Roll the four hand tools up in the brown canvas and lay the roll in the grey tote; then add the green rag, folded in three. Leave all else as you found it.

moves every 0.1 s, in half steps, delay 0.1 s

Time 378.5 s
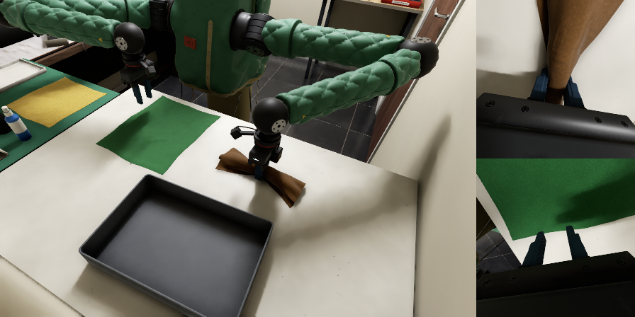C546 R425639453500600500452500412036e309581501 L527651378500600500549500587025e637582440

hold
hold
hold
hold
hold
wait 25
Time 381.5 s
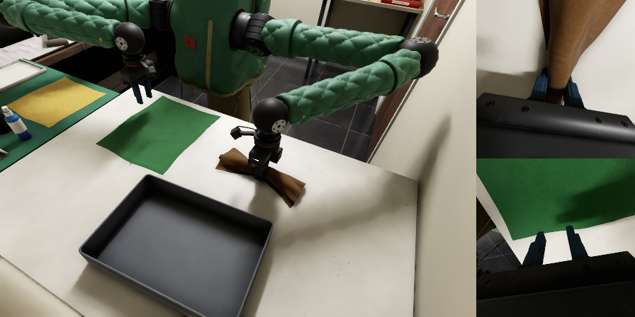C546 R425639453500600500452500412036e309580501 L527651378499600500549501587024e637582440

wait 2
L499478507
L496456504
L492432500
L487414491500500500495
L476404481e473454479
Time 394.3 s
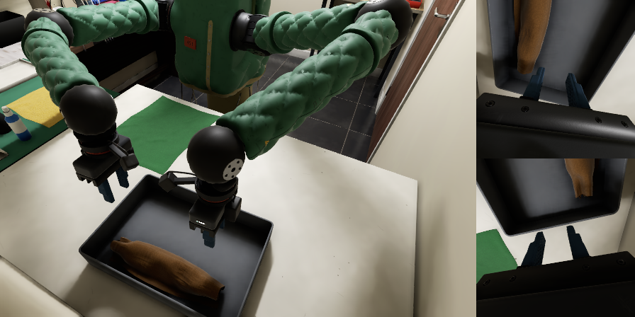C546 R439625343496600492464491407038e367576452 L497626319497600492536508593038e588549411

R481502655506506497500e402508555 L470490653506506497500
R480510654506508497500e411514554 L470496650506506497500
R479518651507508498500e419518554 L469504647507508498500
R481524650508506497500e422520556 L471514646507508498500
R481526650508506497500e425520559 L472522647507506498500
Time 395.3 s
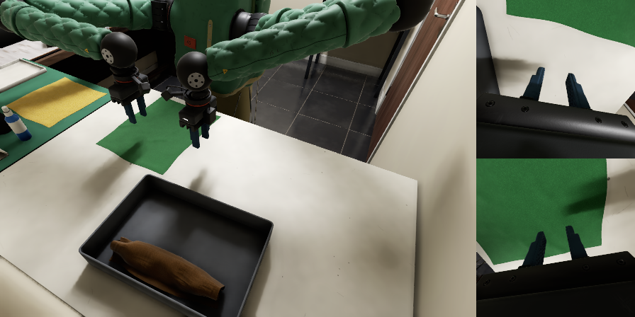C546 R429633422500600498453498412035e320578486 L481632396500600499547501588038e600541422

R485518615 L476522613
R488516597 L481518593
R490512580 L484516577e468492485
R493508553 L488510552
R497502524 L496504526
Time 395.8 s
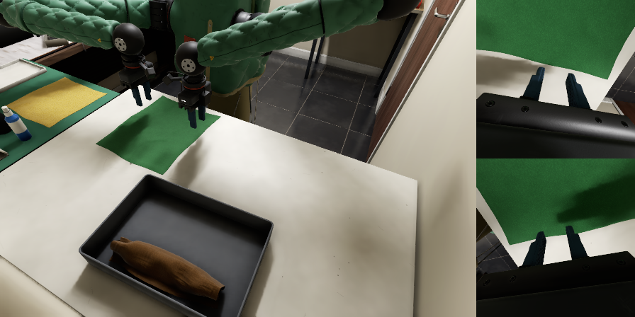C546 R425638450500600499452499412035e310580500 L476638423500600499547501588038e593536420

hold
hold
R500498503
hold
L497496503
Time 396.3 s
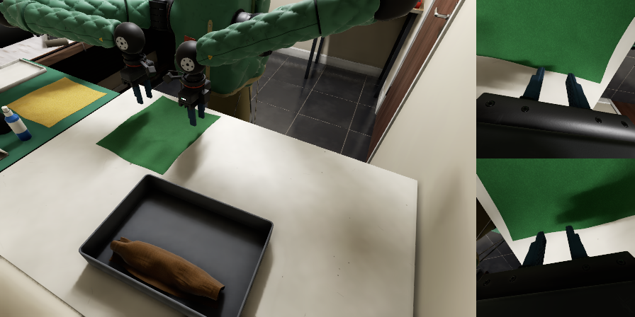C546 R425639453500600500452500412035e309580501 L475639426500600500547500588038e592536420

hold
L497496503
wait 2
R500502503 L499502501
R499518501 L500518503
R499536501500498500500 L500534503
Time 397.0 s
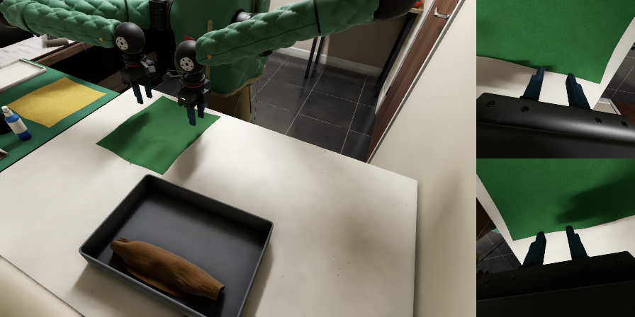C546 R425639453500600500452500412035e309580501 L475639426500600500547500588038e591536420

R499544501 L501542501500498500500
R500540500 L501540501
R499532501e501520496 L502532504
R499524501500500500500 L502524504
R500512503 L500512503
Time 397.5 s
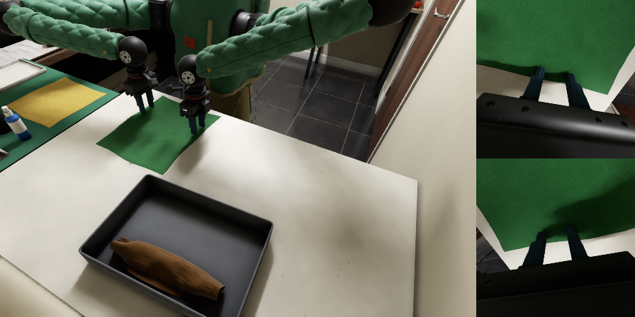C546 R425649453500600500453500412035e309586499 L475649426500600500547500588038e588539416

R500506503500500500489 L499506501500500500490
R501506501 L497506503500500500490
R503506500500500500490 L497504503500500500490
R503506500499500499490 L496504504500500500490
R503506500499500499490 L494504503501500501490
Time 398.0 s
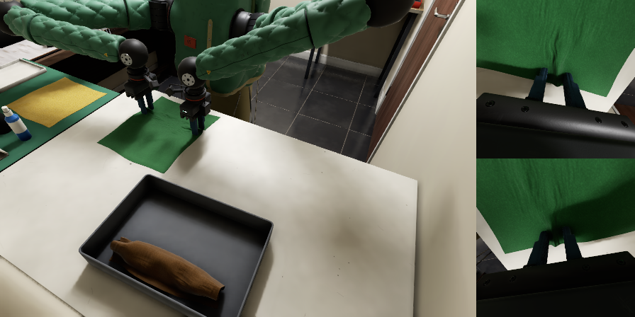C546 R425650453499600500453500412024e309587499 L475650426500600500547500588028e587538415

R504506498500500500490 L493504505501500501490
R504506498500500500493 L496504504500500500491e491512489
R503506500499500499493 L497504503500500500491
L499504504500500500495
hold
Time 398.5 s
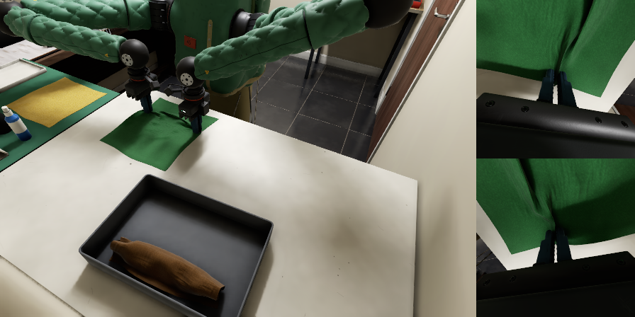C546 R426650452500600500453500412005e310587498 L474650426501600500547500588008e586539415

hold
R504482496 L501482496
R506456487 L505458488
R510428477500500500495 L509430478
R512408465e520452483 L514408470499500501500
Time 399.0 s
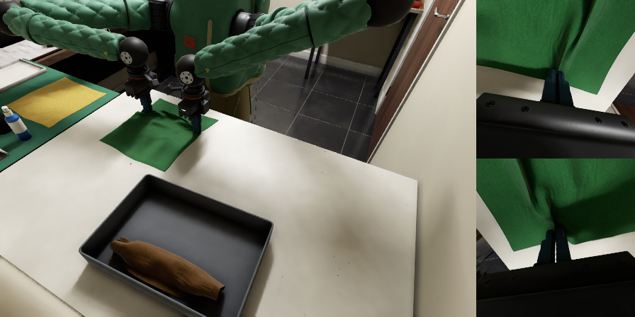C546 R426647451500600500453500412004e310585497 L475647425501600500547500588002e588538416

R517394451496498502500e529442477 L517394454496500502500
R521390441493498502500e535440473 L521390444494498503500
R522388431489498503500e541442470 L524388435492496503500e547500532
R524386425488498505500e546440466 L525386431488496505500e544502532
R524392425486496506500e551444465 L527392428488496505500e537502528
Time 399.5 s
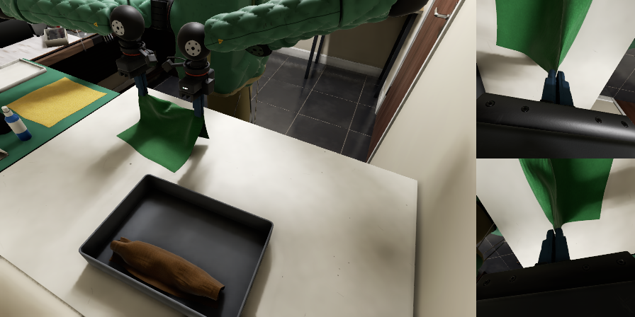C546 R431620436498600496454496411002e318569492 L480620412498600496546504589002e603536427

R526394421486496506500e553448465 L529394423486496506500e530502524
R528400412486496506500e560452460 L530400416485496505500e525504517
R532410405486496506500e564458456 L534408409485498505500
R534424396486496506500e570464453 L536422400488498505500
R537434388485496505500e577470448 L538432392486496506500
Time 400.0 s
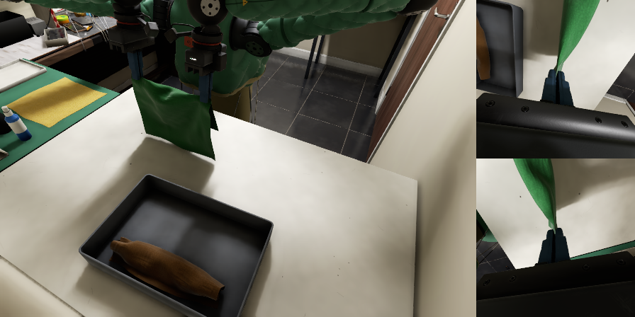C546 R439594414493599485457484411002e333554482 L488594390493598484543517589002e613537435

R538450383483496507500 L540448390486496506500
R539460382483496507500 L541458386485496505500
R537472388486498506500 L541472392488496505500
R534480391488498505500e582498448 L538478395488496505500
R532488399490498505500e580502453 L535486405490498505500
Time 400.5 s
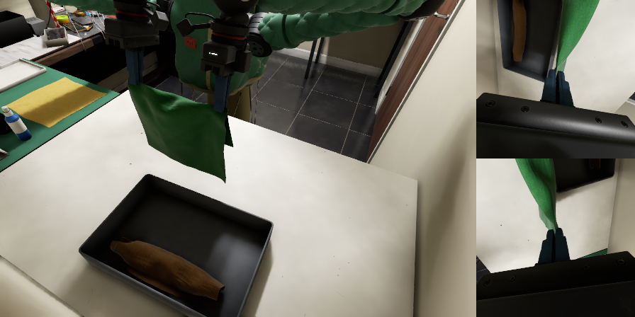C546 R449581383488596474461471412002e353547470 L499581360488596474538529588002e616540435

R531494409492498503500e576510455 L530490414493498502500
R527498422e567518458 L526494426
R521498432e565516461 L522496437497500500500
R515500441 L520498445
R514502451 L517498454
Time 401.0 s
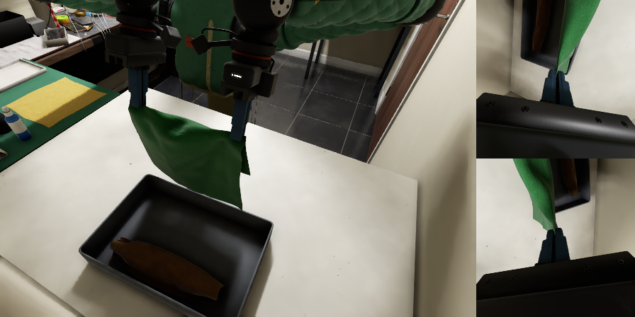C546 R457580359487594469463467413002e371547460 L507580337487594469537533587002e614542432

R512500463 L514498464
R509498475 L509498475
R505498488 L504496490
R501498499 L500496500
hold
